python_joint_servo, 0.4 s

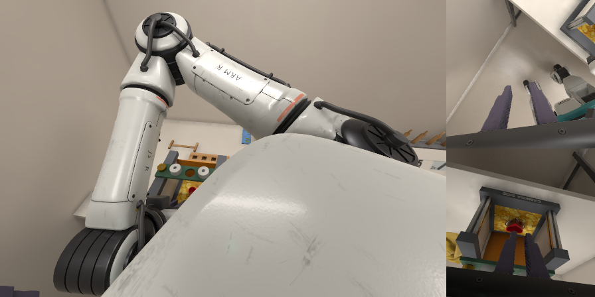R joints 106 8 -114 130 -92 98 -1, 314 -148 144, 29 -49 -82, 86 50 0, 16. L joints 111 36 -89 121 111 -93 -114, 339 109 268, 0 0 -100, -34 -94 0, 35. Torso joints 388. Base. Head -57 46. Camera 114 -67 558, 38 -58 -72, -84 -55 0
right.servo_j([1.850, 0.139, -1.985, 2.263, -1.605, 1.719, -0.023])
right.gripper.move(0.016)
left.servo_j([1.932, 0.622, -1.556, 2.105, 1.936, -1.616, -1.994])
left.gripper.move(0.035)
torso.move(0.388)
base.move(0.000, 0.000, 0.000)
head.move(-0.994, 0.804)

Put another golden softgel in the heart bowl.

right.servo_j([2.052, 0.383, -1.907, 2.340, -1.385, 1.724, -0.098])
left.servo_j([1.934, 0.624, -1.554, 2.106, 1.938, -1.617, -1.994])
torso.move(0.387)
head.move(-0.993, 0.803)
